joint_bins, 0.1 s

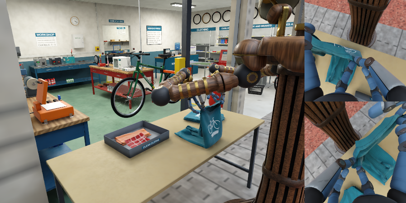R joints 56 74 -88 124 108 -92 69, 443 -129 304, -42 32 -85, 91 7 -42, 0, tips 0 -11 182, 139 0 161, 1 9 182, -45 0 179. L joints 49 76 -88 124 108 -92 50, 435 98 304, -43 -23 -87, -83 48 29, 1, tips 0 9 181, 139 0 161, 0 -11 181, -46 0 179. Torso joints 423. Base. Camera -369 1278 789, 72 -63 -29, -66 -75 -3

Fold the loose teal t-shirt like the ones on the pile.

126 127 126 121 126 128 123 0 128 128 128 128 128 128 128 128 128 128 128 128 124 129 125 121 126 128 124 0 128 128 128 128 128 128 128 128 128 128 128 128 128 128 128 128
